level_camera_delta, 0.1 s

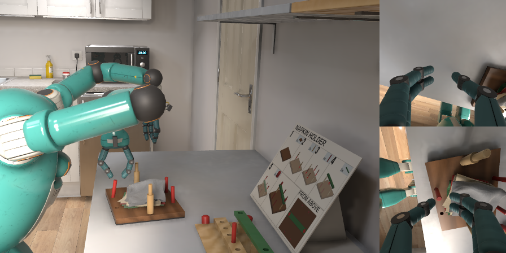R -221 456 1315, 5 100 3, 98 -5 18, 26, tips 0 -23 146, 12 21 147, -12 20 147. L -137 415 1629, -1 100 0, 44 1 -90, 34, tips 0 26 146, 12 -25 147, -12 -25 146. Base. Camera 559, 1 22 98, 100 -3 0

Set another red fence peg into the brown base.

R506497503498500504499t500500500i500500500m500501500 L500500500500500500501t500500500i500500500m500500500
